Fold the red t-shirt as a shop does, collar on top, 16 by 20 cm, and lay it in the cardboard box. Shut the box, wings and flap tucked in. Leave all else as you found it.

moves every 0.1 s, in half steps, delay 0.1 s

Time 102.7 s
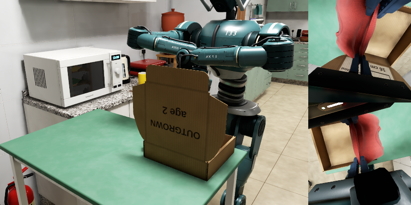C518 R537591504476596484420490560007e485525543 L521591482480598491580511440007e594530444

R518522486502500504500 L518524486503500502500
R518524486502500504500e528504474 L518524486502500504500
R518524486502500504500e526506477 L518524486502500504500
R518522486502500504500 L518524486504500505500e529506492
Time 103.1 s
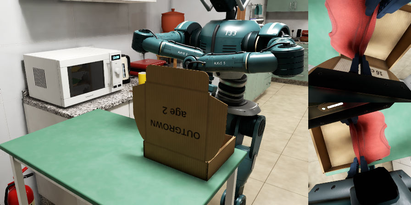C518 R541596501472595486421486559007e491527537 L525596479478597493579514441007e600533442

R518522486503500502500 L517524485e529508492
R518522486503500502500 L517522485502500504500e528508494
R516526489502498504500 L516526489503500502500e528516494
R513524490502498504500 L514524488503500502500e524512496
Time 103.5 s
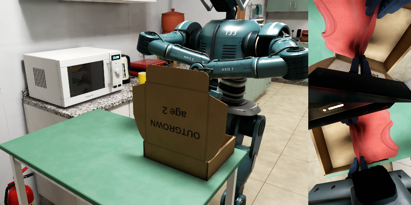C518 R545602498470595488421482559007e496530533 L529602476475597495579517441007e606535441

R513524490 L513524490502500504500e522514497
R513524490502500501500 L513524490e520512497
R516524489502500501500 L513524490503500502500
R515524491500500503500 L512524491503500502500
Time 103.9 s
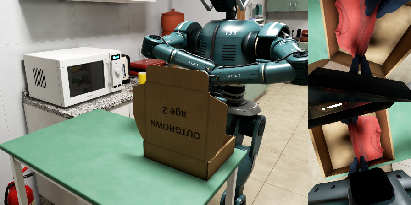C518 R548607496468594489421480558007e501533530 L532607474473596496578519441007e611538440

R508514496 L508514493
R501504498
hold
hold
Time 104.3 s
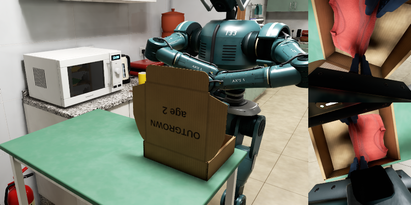C518 R549610495467594489421480558007e502534529 L533609473472596497578521441007e612539440

R508508493502500501500 L508510493
R517516488 L514518488
R519520485502500501500 L519522485500500503500
R517520485502500501500 L518520483
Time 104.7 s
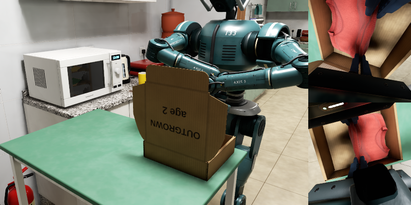C518 R552612493467594490422479558007e506537527 L535612471472596497578521441007e616540440

R517520485 L517520485502500501500
R518520486 L517520485502500501500
R517520488502500501500 L515520487
R514518488e518526496 L514518488502500501500
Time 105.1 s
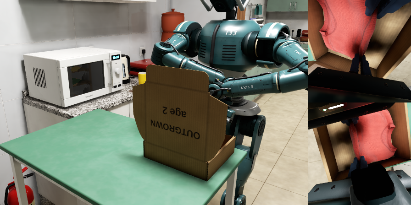C518 R556617489466594491422477558007e511540525 L539617467471596498578522441007e620542440

R513516490500500503500e521528496 L513516490503500502500
R513516490502500504500e518530499 L513516490502498504500
R513516490e522528497 L513518490502500504500
R513516490502500501500e518526499 L513518490
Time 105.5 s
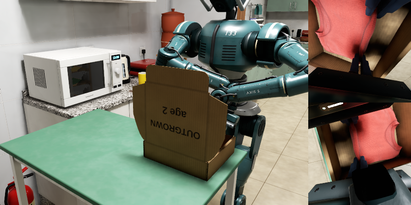C518 R558620488464593492422475558007e516547525 L542620465469595499578525442007e625543440

R512514491e518524499 L510514490502500501500
R510512493e514522501 L509512492
R510510493 L510510493
R508508493 L509510495
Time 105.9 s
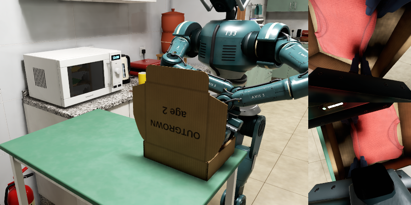C518 R561624485464593493423474558007e519551525 L544624463468595500577526442007e627544440

R505506496
L501502498
R500500500
hold
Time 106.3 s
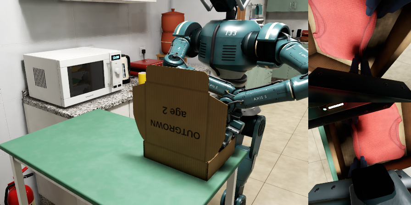C518 R561624485464593493423474558007e520551525 L545624463468595500577526442007e628544440

hold
R500498500500500500511 L500498500500500500511
hold
R502496501 L500496500
R503496500500500500509 L501496498500500500509
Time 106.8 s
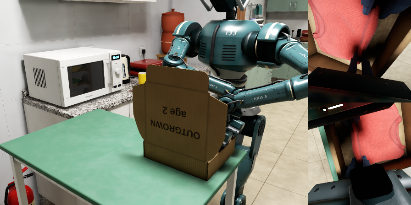C518 R561624485464593493423474558018e520551525 L545624463468595500577526442018e628544440

R503494500 L501494498
R503494500 L503494500
R502494501 L503492500
R503492502500500500503 L503490500500500500503
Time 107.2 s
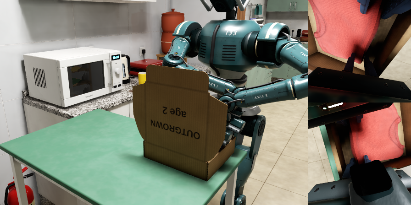C518 R562623485464593493422474558027e520551525 L546623463469595500577526442027e629543440

R506484502 L504484501
R509478502 L507480500
R509476502 L509476502
R509476502e503502500 L509474502
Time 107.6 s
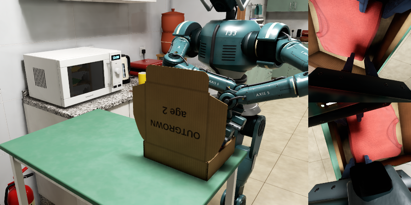C518 R563619485464593493422475558030e520549524 L547619463468595500577526442030e631541440

R510476503e504510501 L508474499
R508474503500498500500e498510503 L508474499500498500500
R492466507498490493500e467498510 L514466498502490497500
R473460512495484486500 L520458497505480494500
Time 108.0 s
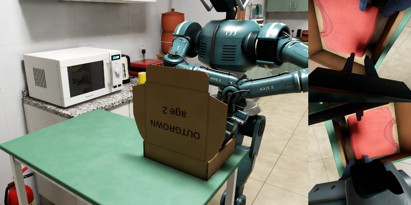C518 R564612486466594491420476555030e517550525 L550612463469595500579526445030e635538440

R465456516493480482500 L521456499505476494500
R464454518493480482500 L524454498503474492500
R467454517495480484500 L524454498505476491500
R467454517495480484500 L522454497506476492500
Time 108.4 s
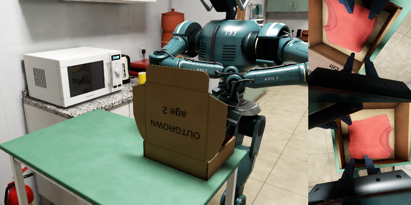C518 R558603489479596483411489545030e500546532 L554603462474596498588523459030e638534440

R465454516493478482500 L521454499506476492500
R468456516495480484500 L521458499505476494500
R481474511497488490500 L514474498502486497500
L506492499501496498500
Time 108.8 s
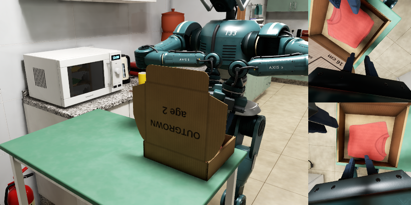C518 R551593493494597476405502531030e488543541 L559593462479598497595520477030e641531441

hold
hold
R498500499
hold
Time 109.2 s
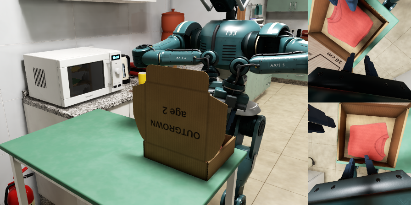C518 R551593493494597476405502531030e488544541 L559593462479598498595519477030e641531441

R489506494500504500506 L501498498503494500500
R471516485499510502500 L504490495508482499500
R457524477499514502500 L506486492511472499500e512492501
R454524475498514503500 L509486492511470499500e514488505
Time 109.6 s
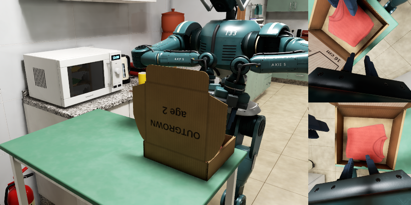C518 R545596490492597476407501537036e487545543 L560591461480598500597520489030e642530441

R454524475496514502500 L509486492511470499500
R454524475496514502500 L507484490513470500500
R454524475498514503500e493504510 L507484490513472500500
R454524475498514503500e494502508 L509486492511472499500
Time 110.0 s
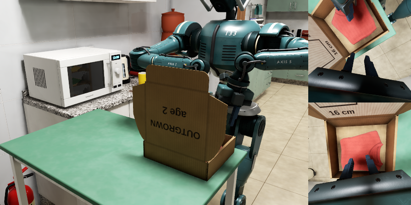C518 R535602485488596475411500546036e484546546 L561588459480598505597519513030e646529442

R456524476497514500500e494504508 L509486492511472499500
R456524476499514502500 L507484490511470499500
R454524475498514503500 L506484492513470500500
R454524475498514503500 L508484493513472500500
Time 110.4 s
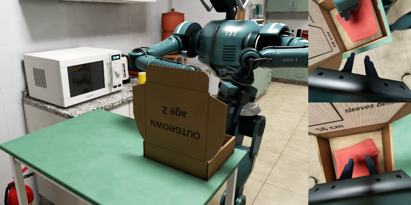C518 R524608478483595476418500557036e484548547 L563584457479597510591516539030e649529443

R460528477496512502500 L508488493510478497500
R470532477495506504500
R477536477495500504500
R481536478495498504500 L500502500500500500500
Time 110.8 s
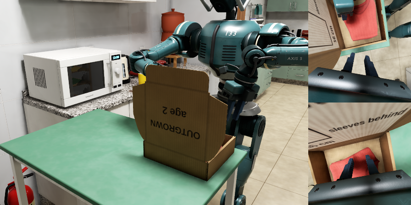C518 R518614474480594474420500560036e484551548 L564583456479597511588513546030e650528444

R480536477495500504500
R480538477495500504500
R485530483495500504500
R493512492
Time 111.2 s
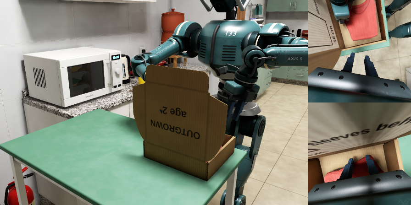C518 R513622470478593470420500560036e486555547 L564583456479597511588513546030e650528444

R498502499
hold
hold
R496506495498500503500
R492512491495500504500
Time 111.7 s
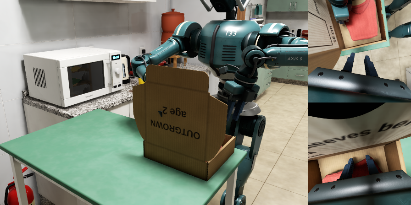C518 R513622469477592470420500560036e486555547 L564583456479597511588513546030e650528444

R491514488492500504500
R490514490494500505500e503502500
R495514494495500504500e502500497
R497514498
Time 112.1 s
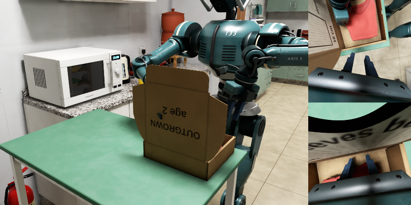C518 R511626467474590465420500560036e487556547 L564583456479597511588513546030e650528444

R497514500
R497514500
R502508504503500500500
R507502508
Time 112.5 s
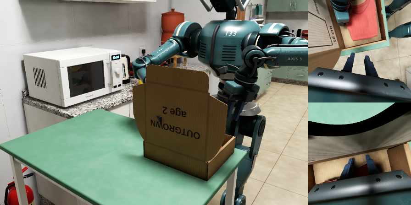C518 R511628467474590465420500560036e488558547 L564583456479597511588513546030e650529444

R507500508502500497500
R505500509502500497500
R505500509504500498500
R507500508
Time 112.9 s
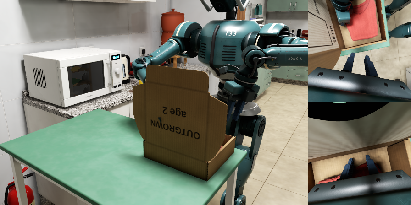C518 R512628469475591467420500560036e487558548 L564583456479597511588513546030e650529444

R508500506501500498500
R508500509502500497500
R507500510504500498500
R505500509504500498500
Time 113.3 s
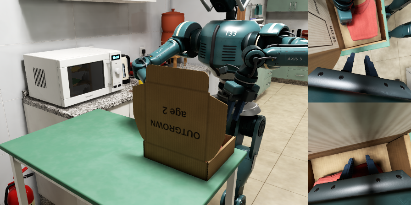C518 R514628471477592469420500560036e487558548 L564583456479597511588513546030e650529444

R507500508
R507500508502500497500
R507500508
R507500508504500498500
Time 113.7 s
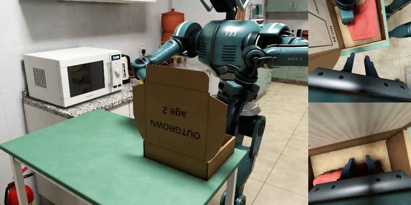C518 R515628473478593471420500560036e487558548 L564583456479597511588513546030e650529444

R507500510
R507500508501500498500
R504500505501500498500
hold
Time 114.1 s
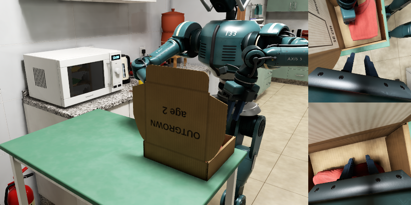C518 R517628474479594472420500560036e486558549 L564583456479597511588513546030e650529444

hold
hold
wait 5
R502500504504500498500
R505500506505500496500
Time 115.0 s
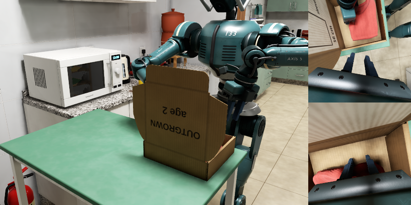C518 R517628475480594473420500560036e486558549 L564583456479597511588513546030e650529444

R507498508505500496500
R508498509506500495500
R508498509506500495500
R507500510505500496500
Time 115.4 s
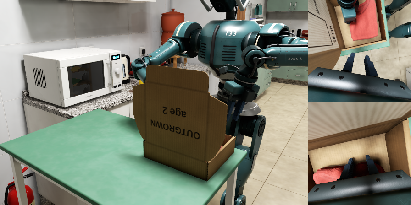C518 R518628477483596478420500560036e486558549 L564583456479597511588513546030e650529444

R507500510505500496500
R505500509506500495500
R507498508506500495500
R507498508505500496500
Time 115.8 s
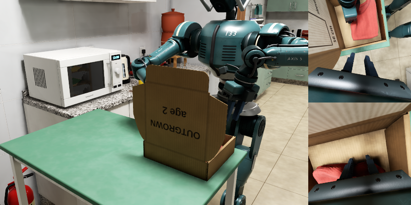C518 R520628479486597482420500560036e486558549 L564583456479597511588513546030e650529444

R504500505
R500500503501500498500
hold
hold
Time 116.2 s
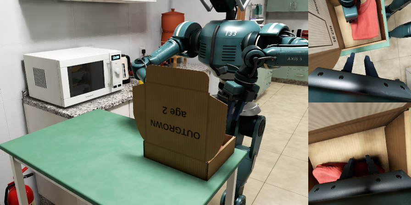C518 R520628479488598483420500560036e486558549 L564583456479597511588513546030e650529444

hold
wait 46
R496500495e501492496
R495500491
R493500490499500502500
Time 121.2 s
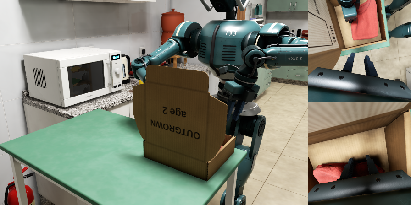C518 R519628478487598483420500560036e486557548 L564583456479597511588513546030e650528444

R493502490
R491500488
R493500490
R493500490499500502500
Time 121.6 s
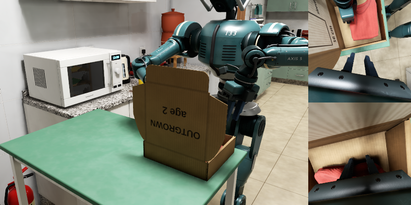C518 R518628476487598483420500560036e487557547 L564583456479597511588513546030e650528444

R493500490
R491498488496500502500
R491498488495500504500
R492500491495500504500
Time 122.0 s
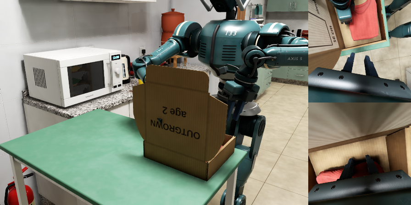C518 R516627474485597481420500560036e487557547 L564583456479597511588513546030e650528444

R493500490496500502500
R493498490496500502500
R493498490495500504500
R493498490495500504500
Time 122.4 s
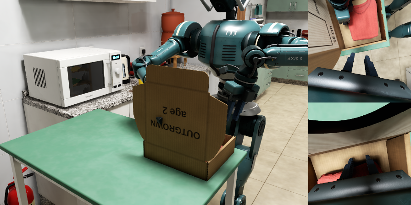C518 R514627471483596477420500560036e488557547 L564583456479597511588513546030e650528444

R492500491495500504500
R495500494
hold
hold
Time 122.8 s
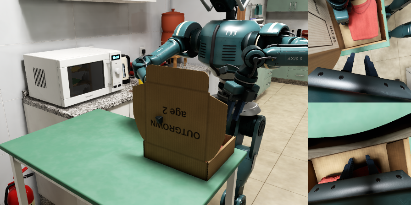C518 R513627470482595475420500560036e488557547 L564583456479597511588513546030e650528444

hold
R500476503500500500496 L500492497502498501500
R504454505 L499484492504494501500
R504444505e487466497 L499482489504494501500
R504446505502498501500 L499484489503494500500
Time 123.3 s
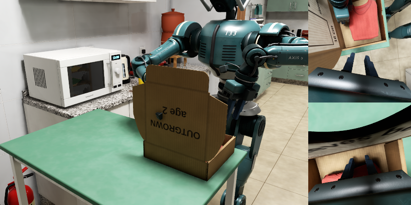C518 R514621471482595475420500560032e486553547 L564581455478597513587513548030e651528444

R497448513503486500500 L500482487503492500500
R494448521501474498500 L500482487504492501500
R490448525501470498497 L499482489504492501500
R492450524503470500500 L499482489504492501500
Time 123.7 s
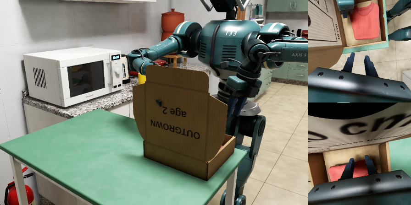C518 R513609474485595473413500549032e480546551 L564577453477596514584512553030e651527444

R492450524503470500500 L501482488504492501500
R492450524503470500500 L500482487503492502500
R492450524503470500500 L499482489502492501500
R492450524503470500500 L499482489503492500500
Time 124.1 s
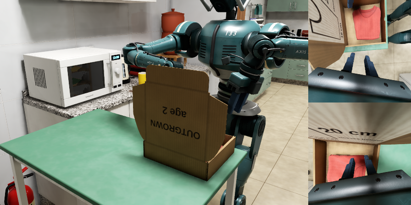C518 R511596480492596472403500525029e474540558 L564573450475596515580511559030e652527444

R492448524503470500500e480468530 L500482487504492501500
R490450525503470500500e481470531 L500482487504492501500
R483452519501468498500e482476534 L497482488504494501500
R473458515498468499500e482482537 L494484485504494501500
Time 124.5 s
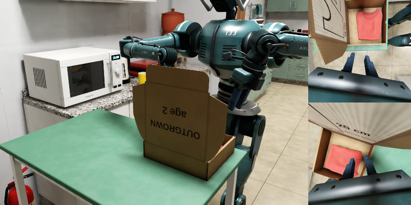C518 R509585485500596472400500501029e470534564 L563569447474595517576509564030e652525444

R469460511497468498500e483486538 L494484485504492498500
R469460511497468498500e486486535 L494482485503492500500
R467460513498468499500 L495484486503494500500
R467460513498468499500 L495484486504494501500
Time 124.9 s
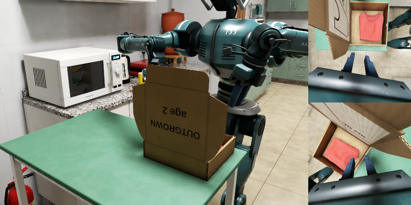C518 R502576488508595471403501477029e467531572 L562565444473595518573507568030e650525444

R469458511498468499500 L494482485504492501500
R469458514498468499500 L494484485503492500500
R469458514497468498500 L494484485503492500500
R467458513497468498500 L494482485504494501500
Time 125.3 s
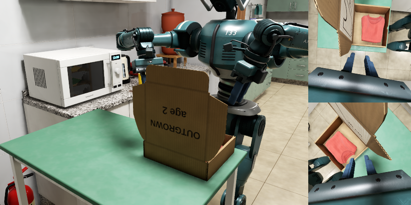C518 R495567491516595472411502454029e466529577 L561561440472594520569505573030e648524443

R467460513498468499500 L495482484504494501500
R469460511498468499500 L494484485503494500500
R472470496498472499500 L487486485503492500500
R476482479497476498500 L479488481503492500500
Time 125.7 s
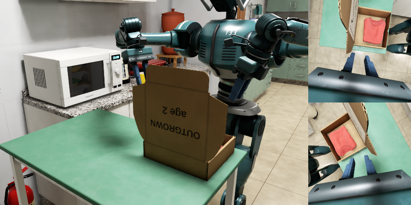C518 R489559493523594474423502437029e466527577 L560558438471593521566504575030e646523443

R478486470496478499500 L476490479504494498500
R478486470497478500500 L476490479504494498500
R476486472497478500500 L475490480503494500500e475486496
R477488474496480499500e512490469 L478490483503494500500
